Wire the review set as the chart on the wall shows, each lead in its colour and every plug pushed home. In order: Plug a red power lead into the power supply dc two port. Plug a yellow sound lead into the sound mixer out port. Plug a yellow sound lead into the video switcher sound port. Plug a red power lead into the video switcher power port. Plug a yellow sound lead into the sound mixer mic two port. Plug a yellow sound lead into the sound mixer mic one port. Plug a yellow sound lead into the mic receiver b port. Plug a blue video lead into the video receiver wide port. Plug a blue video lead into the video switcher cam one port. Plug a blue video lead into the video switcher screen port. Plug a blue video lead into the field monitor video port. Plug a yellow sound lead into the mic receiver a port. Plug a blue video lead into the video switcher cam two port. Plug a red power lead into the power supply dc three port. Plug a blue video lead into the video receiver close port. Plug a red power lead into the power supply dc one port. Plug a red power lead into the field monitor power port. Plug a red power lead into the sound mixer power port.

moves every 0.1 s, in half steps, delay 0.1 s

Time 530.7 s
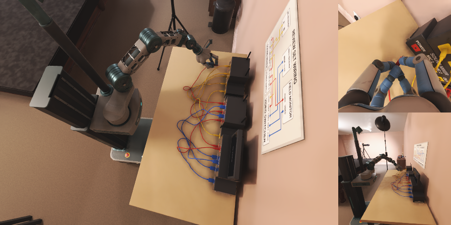C567 R555758445561578491485500401002t500490658i529500658m500510657r508500643e462670422

R522504483500502500500
R524504482
R524506482501500498500
R526504483
R522504481
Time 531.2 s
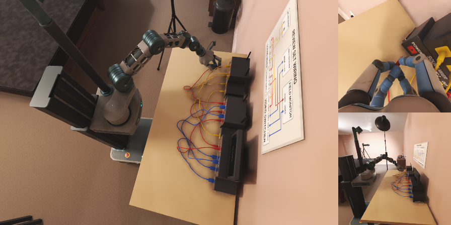C567 R561759441562578490485500401002t500490658i529500658m500510657r508500643e467672420

R519502485
R514502489
R510502495
hold
hold
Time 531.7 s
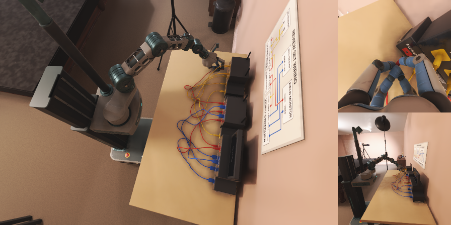C567 R565760438562578490484500401002t500490658i529500658m500510657r508500643e469673419

hold
hold
hold
hold
R498498499
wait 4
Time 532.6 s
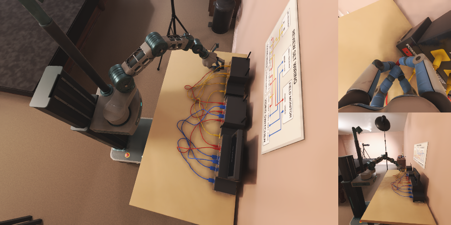C567 R565759438562578491485500401002t500490658i529500658m500510657r508500643e469673419

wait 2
R504500499500502500500
R507500498
R511500497499504502500
R514498496
R511498497499502502500
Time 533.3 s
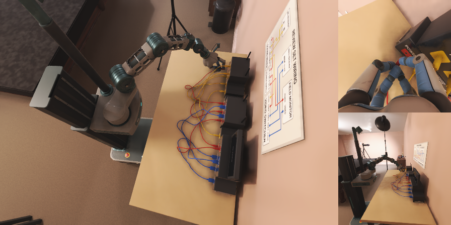C567 R567759438561578489482500402002t500490658i529500658m500510657r508500643e471675419

R507500498
hold
hold
hold
R500498500
hold
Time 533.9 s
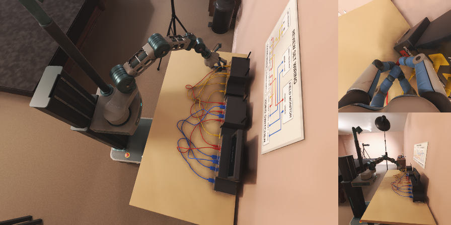C567 R568759437561579489482500402002t500490658i529500658m500510657r508500643e472675418

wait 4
R502498499500502500500
R504498499
R504498499502502501500
R504500499
R504500499
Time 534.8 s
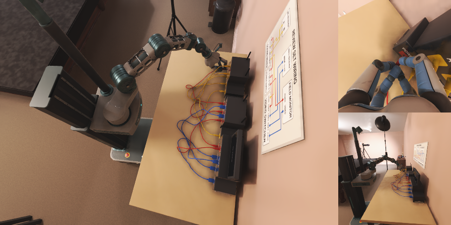C567 R569759437560579488481500402002t500490658i529500658m500510657r508500643e472676418

R502502499
hold
R502502499
R504502499
R507502498
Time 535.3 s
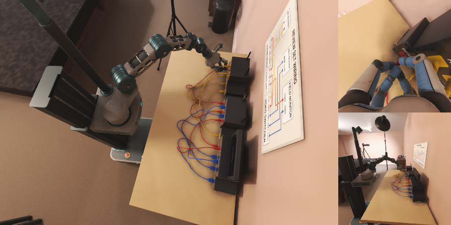C567 R569760437560579488481500402002t500490658i528500658m500510657r508500643e473677418

hold
hold
hold
R501498496496500491500t500501498m500491495
R501500496493502481500m500487492
R501500498492502479500t500502497i499500500m500485492
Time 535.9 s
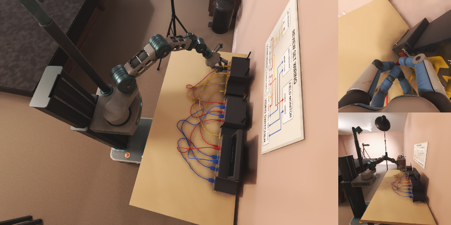C567 R570759437564576487481500402002t500489658i528500658m500510657r508500642e471677420

R501500498493500481500t500505497m500485492e481514515
R501498496497500489500t500507496m500485491
Rt500510496
R501502498
hold
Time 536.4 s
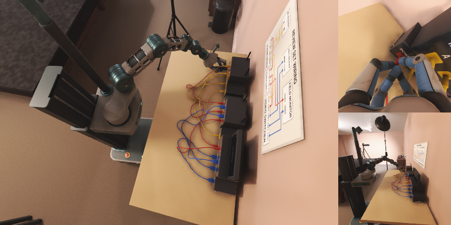C567 R570759437571569484480498402001t500489657i527500658m500508656r509500642e469679422

Rt500502500m500495498
R502500499t500504500m500492496
R507500498t500505499m500489494
R512502495t500507497m500486492
R514502494t500509495m500485491
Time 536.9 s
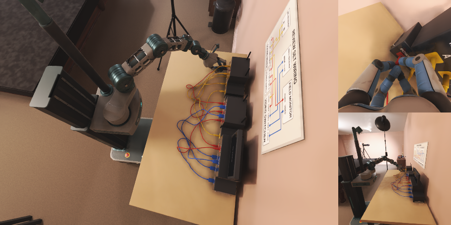C567 R570759437571569484480498402002t500489659i527500658m500509657r509500642e469680422

R517500492t500510494
R519498491
R520496489
R520496487
R519498485t500501499m500493496
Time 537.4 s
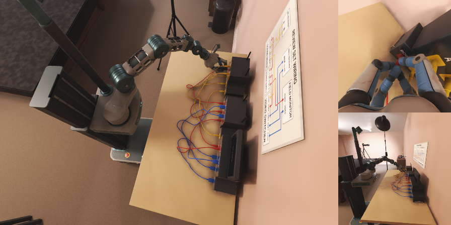C567 R571760437571569485481498402000t500490658i527500658m500509656r509500642e470680421

R516502488t500502499m500490494
R515500490t500503499m500487493
R517500492t500506498m500486492
R517498492t500507498
Rt500508497
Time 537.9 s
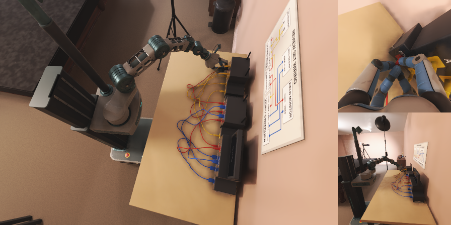C567 R572760436571569485481498402001t500489658i527500658m500509656r509500642e471681421

hold
hold
Rt500491499m500507500
hold
Rt500491498
Rt500491498m500507500
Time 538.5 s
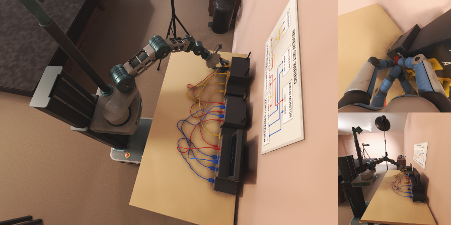C567 R574759435571568484480498402015t500481657i523500656m500515656r508500642e472681420

R503502497t500495501m500506500r498500501
R502502499t500499502m500504500r497500502
Rt500503502m500501500r496500503
Rr496500503
Rr496500503
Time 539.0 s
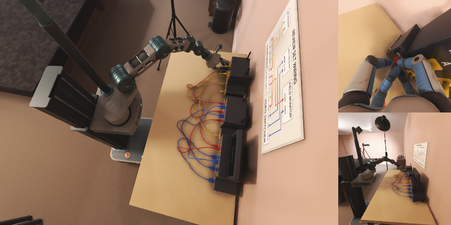C567 R574759435571568484480498402022t500479658i523500656m500520656r507500643e472681420

Rr496500504
hold
R502502499
Rr497500503
Rr498500502
R499500498500500500500r498500501
R494500498r499500500
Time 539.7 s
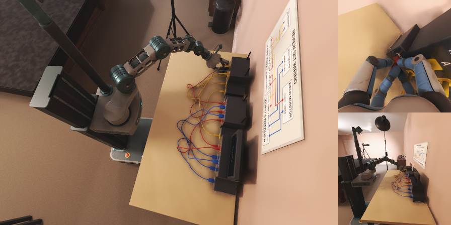C567 R574759435571568484480498402022t500479658i523500656m500520656r507500644e472681420

R487496502
R479494506r501500499
R470490510
R465488513t500501500m500500501
R460484517
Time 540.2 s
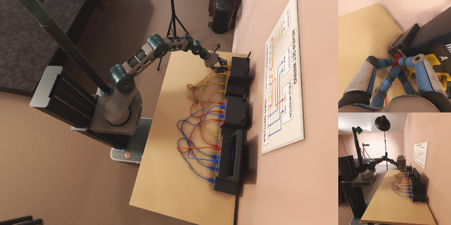C567 R569758437571568484480498402022t500479658i527500658m500520656r506500644e467677422

R455482520499500502500t500501499
R449478525500500506500
R445472526504500509500
R439466532504498514500
R434460533504498516500
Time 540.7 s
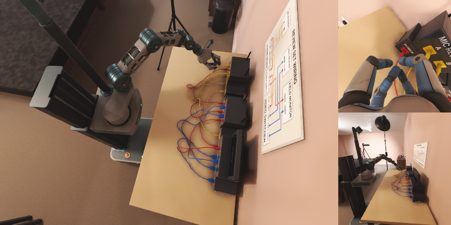C567 R556752443568572486481499402021t500480657i527500658m500520657r506500643e458668424

R431452528505498520500e454454495
R428444519506500523500
R425434507505502524500
R424426497505504524500
R426422483505504526500
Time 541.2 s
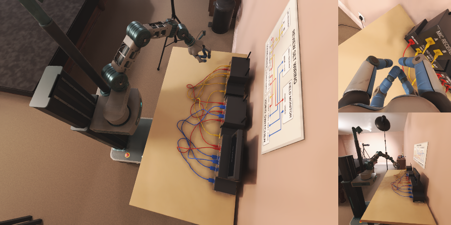C567 R537738448555583490481500402021t500480657i527500658m500520657r507500643e445653420

R426422476505504526500
R433426464503504524500
R441432454504504522500
R446438441503502520500
R452442436503502520500
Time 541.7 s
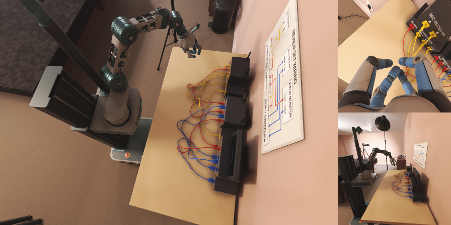C567 R518719440537593493478501402021t500480657i527500658m500520657r507500643e434640409

R458450438501500517500
R466460444502500515500
R476472460501500511500
R487482473500500506500
R494490486
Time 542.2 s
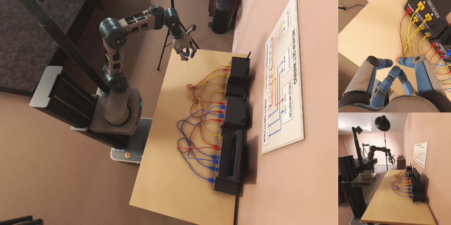C567 R509709426527596495479500402021t500480657i527500658m500520657r507500643e428634400

R497496495499502502500
hold
hold
Rt500493501m500507501r479500511
Rt500481500i511500500m500519500r455500514
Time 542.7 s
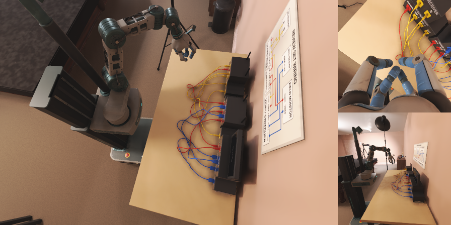C567 R508708425525597494478500403021t500480657i527500658m500520657r506500644e428634400

Rt500475500i523500500m500529500r452500512
Rt500470500i533500500m500536500r456500506
Rt500463500i537500500m500538500r455500501
Rt500463499i539500499m500539499r455500499
Rt500468499i534500499m500534499r461500498
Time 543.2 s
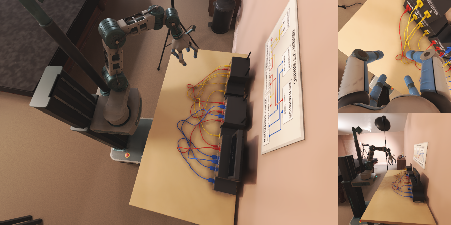C567 R508708425525597494478500403112t500434659i565500659m500565658r438500659e428634400

Rt500481500
Rt500489500i511500499m500511499
Rr496500500
hold
hold
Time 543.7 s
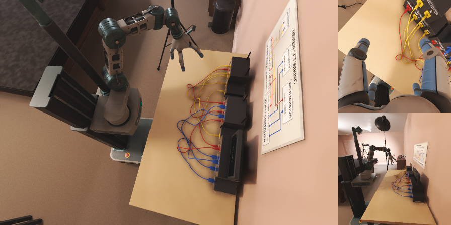C567 R508708425525597494478500403161t500407658i593500657m500593657r406500657e428634400

hold
hold
hold
hold
hold
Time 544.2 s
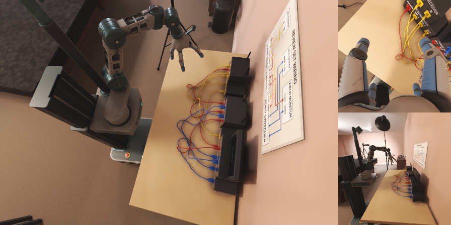C567 R508708425525597494478500403161t500406658i593500657m500594657r406500658e428634400

hold
hold
hold
hold
hold
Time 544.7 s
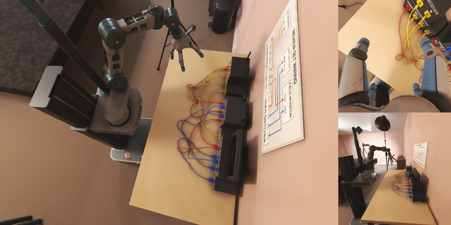C567 R508708425525597494478500403161t500406658i593500657m500594657r406500658e428634400

done
